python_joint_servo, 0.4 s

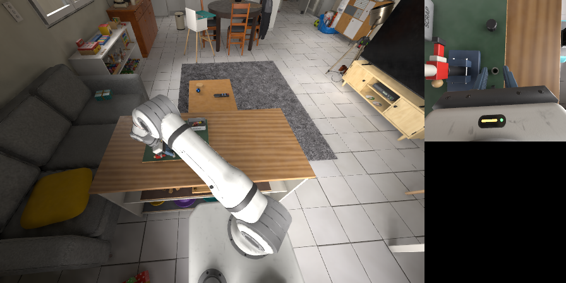R joints -45 61 79 -26 62 -34, 517 339 828, 5 -49 -87, -100 -10 0, 34. Torso joints 556. Base. Camera -2 143 1580, 60 -6 -80, -9 -100 0
arm.servo_j([-0.788, 1.072, 1.386, -0.447, 1.076, -0.587])
arm.gripper.move(0.034)
torso.move(0.556)
base.move(0.000, 0.000, 0.000)

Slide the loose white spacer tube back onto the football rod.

arm.servo_j([-0.787, 1.125, 1.361, -0.453, 1.050, -0.574])
arm.gripper.move(0.008)
